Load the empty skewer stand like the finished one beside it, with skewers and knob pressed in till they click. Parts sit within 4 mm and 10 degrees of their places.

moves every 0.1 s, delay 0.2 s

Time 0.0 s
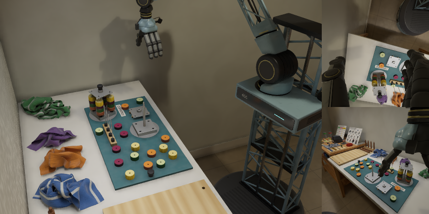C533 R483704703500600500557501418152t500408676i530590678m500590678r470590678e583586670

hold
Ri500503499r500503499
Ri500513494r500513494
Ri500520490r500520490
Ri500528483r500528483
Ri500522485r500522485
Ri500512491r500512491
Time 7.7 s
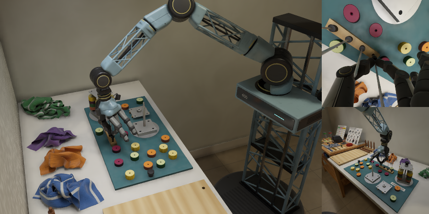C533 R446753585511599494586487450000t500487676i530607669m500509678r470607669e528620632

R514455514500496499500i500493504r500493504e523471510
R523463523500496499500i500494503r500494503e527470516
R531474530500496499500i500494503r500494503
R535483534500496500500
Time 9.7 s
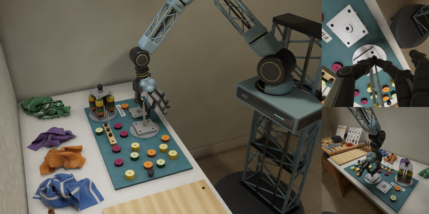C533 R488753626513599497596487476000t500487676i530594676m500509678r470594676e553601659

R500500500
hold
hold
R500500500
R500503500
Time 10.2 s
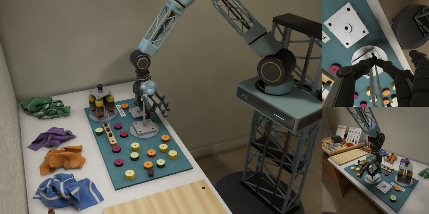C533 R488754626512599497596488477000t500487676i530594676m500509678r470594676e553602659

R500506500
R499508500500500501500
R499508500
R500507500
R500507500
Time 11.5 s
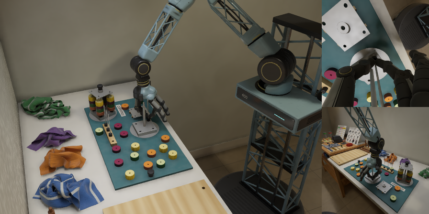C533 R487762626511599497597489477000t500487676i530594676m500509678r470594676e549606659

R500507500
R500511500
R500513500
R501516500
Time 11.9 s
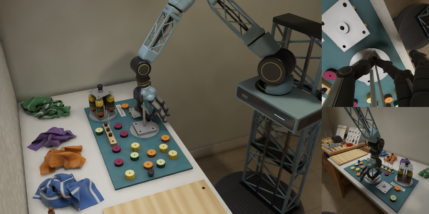C533 R487763626511599498597489477000t500488675i530594676m500510678r470594676e548607659

R501518499
R501518499
R502517499
R502511499
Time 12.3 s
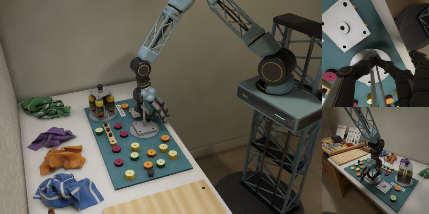C533 R487764626511599498597489477000t500489674i530594676m500512676r470594676e547607659

R502505499
R502499499
R502494499
R501494499
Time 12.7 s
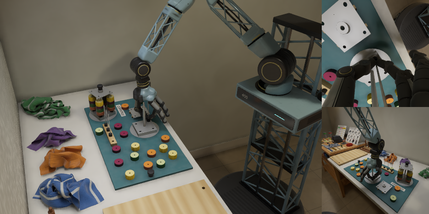C533 R487763626511599497597489477000t500489675i530594676m500511677r470594676e548607659

hold
Rt500506497m500492497
hold
Rt500505498m500494498
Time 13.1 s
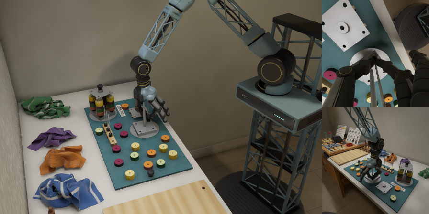C533 R487762626511599498597489477000t500487676i530594676m500510678r470594676e549606659

R500493500t500501500m500498499
R500486500t500499500m500500499
R500473500t500499500m500500499
R500462500t500498500m500500499
R500452500m500501500
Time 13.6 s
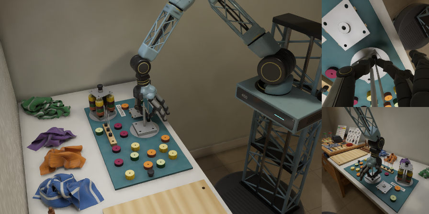C533 R487758626511599497597489477002t500486676i530594676m500511678r470594676e552602658

R500448500500501500500t500496500m500502500
R496452498500505500500t500493500i500510495m500507500r500510495
R493461495500510500500t500493500i500519489m500508500r500519489
R488473492500515499500i500520488r500520488
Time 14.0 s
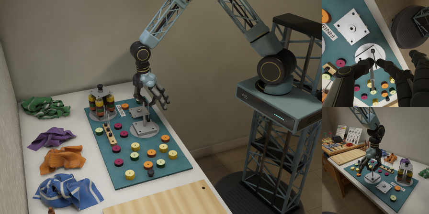C533 R487738626510599498596490475006t500484676i530595676m500513678r470595676e562591656

R484481490500517499500t500497500i500519487r500519487
R481489488500518499500i500513491r500513491
R480494487500519500500i500508494r500508494
R479499486500519500500i500504497r500504497
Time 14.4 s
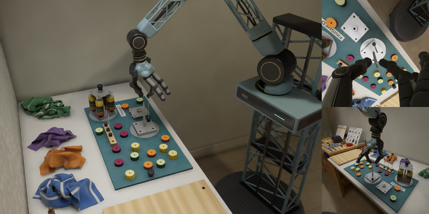C533 R482727622510599496589489455019t500478676i530618662m500520678r470618662e563589651

R479500486500519500500i500501499r500501499
R479501486500519500500i500503497r500503497
R479501486500519500500i500502498r500502498
R479501486500519500500i500503497r500503497
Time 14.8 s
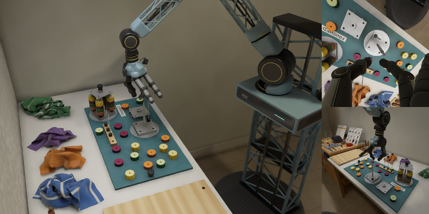C533 R473726616509599493573489432020t500478676i530623659m500520678r470623659e557591646

R478501486500519501500
R479501486500519501500
R480501486500519501500
R479501486500518500500
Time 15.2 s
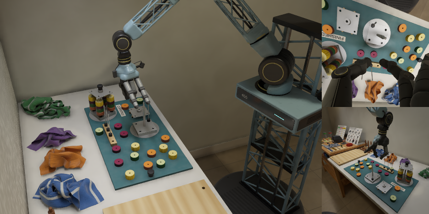C533 R464727610506599490551488415020t500478676i530622659m500520678r470622659e552594641

R479501486500518500500
R479500486500519501500
R479501486500519501500
R479504485500518501500
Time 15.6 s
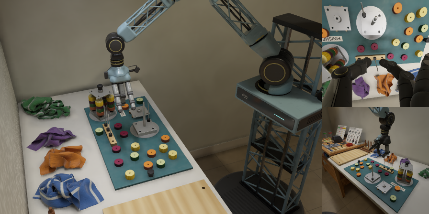C533 R455727604504599489526488404020t500478676i530622659m500520678r470622659e547597635

R480508486500519500500
R482511488500519501500
R486517490500518501500
R490528493500514501500
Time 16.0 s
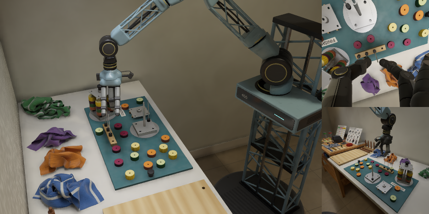C533 R446729598501599488498488401020t500478676i530622659m500521678r470622659e541600628

R493538495500510501500
R496545498
R499546500500502500500
R501538500
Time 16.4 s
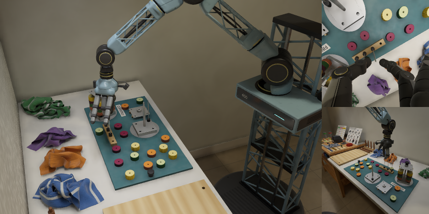C533 R442742595498599488479488403020t500478676i530622659m500521678r470622659e534608625

R501525499
R501511500
hold
hold
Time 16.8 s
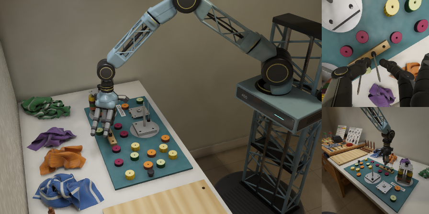C533 R442756595498599488478488403020t500478676i530622659m500521678r470622659e530614625

hold
R500500500
hold
R500504499
R501512498
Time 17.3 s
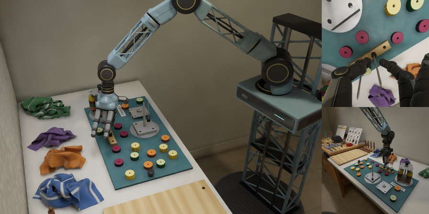C533 R442756595498599488478488403020t500478676i530622659m500521678r470622659e530614625

R501518498t500503500i500502498m500497500r500502498
R500517499t500503499i500501499m500495498r500501499
R500511500t500502500i500502498m500498500r500502498
Rt500501499m500498499
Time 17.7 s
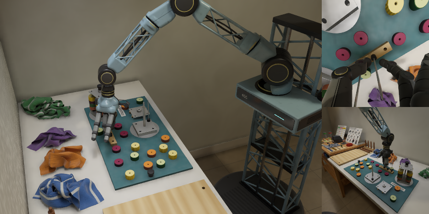C533 R442762595498599488478488403016t500479676i530622660m500518678r470622660e528618625

Rt500504499i500501499m500495499r500501499
Rt500503500i500504497m500498500r500504497
Rt500504501m500497501
Rt500503501m500498501
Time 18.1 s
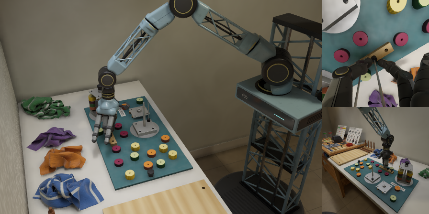C533 R442764595498599488478488403009t500482675i530621660m500515677r470621660e527618625

Rt500504500m500496500
Rt500505500m500495500
Rt500505500m500495500
Rt500502500m500499500
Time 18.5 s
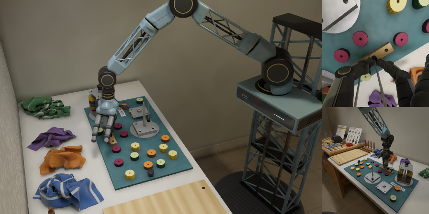C533 R442764595498599488478488403003t500486676i530625657m500512678r470625657e527618625

Rt500502499i500499501m500496498r500499501
Rt500505497i500493506m500492496r500493506
Rm500491496
Rt500506498i500492506r500492506
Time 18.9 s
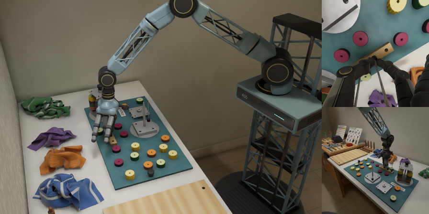C533 R442764595498599488478488403000t500487676i530623658m500511678r470623658e527618625

Ri500492506m500491497r500492506
Ri500492506r500492506
Ri500492505r500492505
Ri500492505r500492505
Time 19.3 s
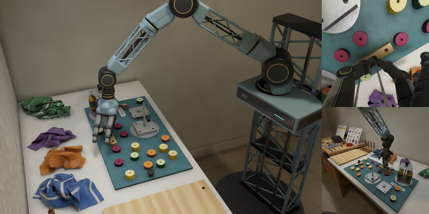C533 R442764595498599488478488403000t500487676i530613666m500510678r470613666e527618625

R501498500i500492505r500492505
R500490500i500492505r500492505
R501479500i500492505r500492505
R506465501
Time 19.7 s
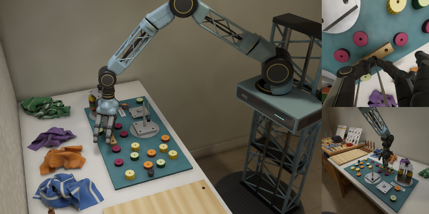C533 R442762595498599488479488403000t500487676i530603672m500510678r470604672e528617625

R513455504500499500500
R524455507
R536462510e534462512
R544470511e537463513
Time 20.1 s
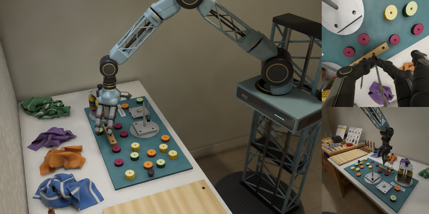C533 R447746596497599488479488403000t500487676i530598675m500510678r470598675e537605626

R547473513e538464510
R549476513499499499500e539466507
R549476514e540467506
R549476514e542469504
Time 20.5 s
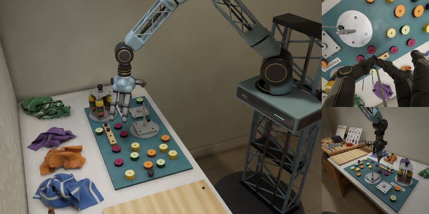C533 R467734602497599488480488403000t500487676i530598676m500510678r470598676e553589630

R548479513e541472503
R547492512500499499500
R543508511
R527531508
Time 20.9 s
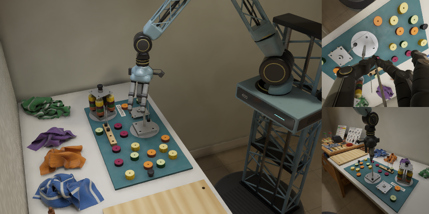C533 R487726607497599488481487403000t500487676i530598676m500510678r470598676e570577632

R511547504
R502553500
R500548500
R501536499500499500500
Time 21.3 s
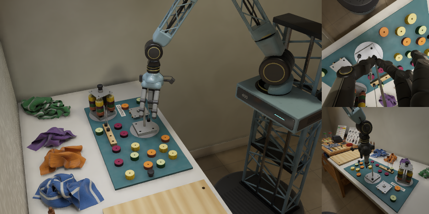C533 R494743610498599487481487403000t500487676i530598676m500510678r470598676e564582634

R501525500
R500512500
R500503500
hold
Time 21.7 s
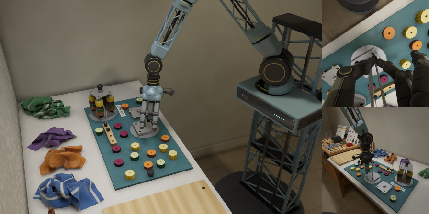C533 R494755609498599487482487403000t500487676i530598676m500510678r470598676e555589635

hold
R500503501
R501506501
R500507502
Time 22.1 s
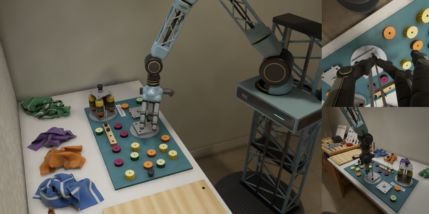C533 R494755610498599487482487403000t500487676i530598676m500510678r470598676e555589635

R500507501
R500507501
R500508500
R500509500
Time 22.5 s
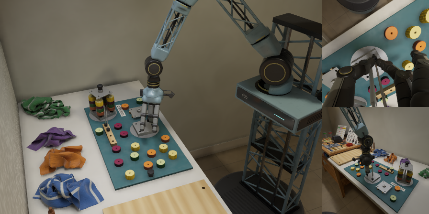C533 R494758610498599487482487403000t500487676i530598676m500510678r470598676e553591636

R500510500
R500507500
hold
hold
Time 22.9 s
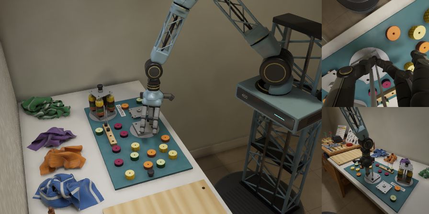C533 R494762610498599487482487403000t500487676i530598676m500510678r470598676e551593636

hold
hold
R500504500
R500508500
